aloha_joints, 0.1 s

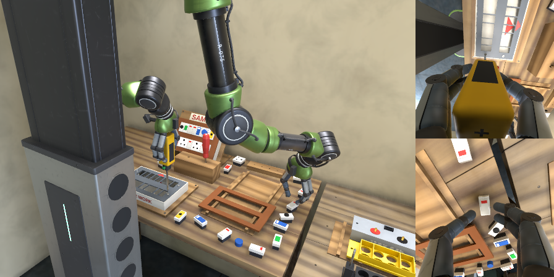R joints 42 5 72 37 -94 65, 401 -422 62, 0 0 -100, -34 -94 0, 31, tips 0 -24 145, 12 23 146, -12 23 146. L joints -81 -19 121 -38 -93 -104, 187 -31 209, -2 0 -100, 100 0 -2, 35, tips 0 26 144, 12 -27 146, -12 -27 146. Torso joints 825. Base. Camera -527 -574 676, 80 44 -41, 49 -87 3
[-1.413, -0.340, 2.116, -0.670, -1.631, -1.819, 0.28, 0.000, 0.026, 0.144, 0.012, -0.027, 0.146, -0.012, -0.027, 0.146, 0.734, 0.095, 1.256, 0.639, -1.641, 1.137, 0.24, 0.000, -0.024, 0.145, 0.012, 0.023, 0.146, -0.012, 0.023, 0.146, 0.825, 0.000, 0.000, 0.000]

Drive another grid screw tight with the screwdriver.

[-1.417, -0.337, 2.090, -0.674, -1.620, -1.807, 0.16, 0.000, -0.010, 0.125, 0.012, 0.004, 0.134, -0.012, 0.003, 0.134, 0.734, 0.095, 1.255, 0.639, -1.640, 1.137, 0.25, 0.000, -0.025, 0.145, 0.012, 0.023, 0.146, -0.012, 0.023, 0.146, 0.825, 0.000, 0.000, 0.000]
